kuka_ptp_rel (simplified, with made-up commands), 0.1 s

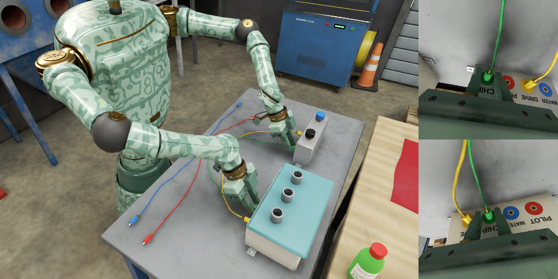R joints 93 21 -113 74 -133 59 -126, 650 -135 48, 50 0 -86, 0 100 0, 27. L joints 95 25 -117 75 -130 55 -127, 651 176 45, 50 0 -86, 0 100 0, 27. Torso joints 345. Base. Camera 813 -607 747, -42 62 -67, 84 54 -2

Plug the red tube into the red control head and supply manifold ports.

R: PTP_REL {A1 1.51, A2 1.16, A3 -0.12, A4 3.12, A5 -1.12, A6 2.70, A7 2.25}
L: PTP_REL {A1 1.24, A2 0.94, A3 -0.19, A4 2.31, A5 -0.42, A6 1.32, A7 0.88}
